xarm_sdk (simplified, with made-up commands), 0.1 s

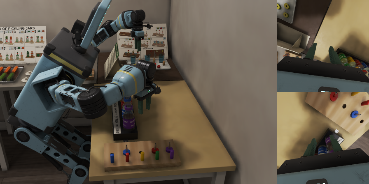R 489 -277 166, -1 0 -100, -62 -79 1, 46. L 450 339 260, 0 -1 -100, 34 -94 1, 42. Base. Camera 466 -1449 861, -1 89 -46, 100 1 1
right.set_servo_cartesian([488.9, -277.4, 165.6, 179.7, 0.4, -38.0])
right.set_gripper_position(355)
left.set_servo_cartesian([449.5, 339.5, 260.2, 179.5, 0.0, 19.9])
left.set_gripper_position(322)
base.move(0.0, 0.0, 0.0)

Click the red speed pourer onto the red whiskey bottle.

right.set_servo_cartesian([507.1, -323.9, 143.6, 179.6, 0.4, -38.0])
left.set_servo_cartesian([449.6, 339.3, 260.1, 179.6, 0.0, 19.9])
base.move(0.0, -0.1, 0.0)
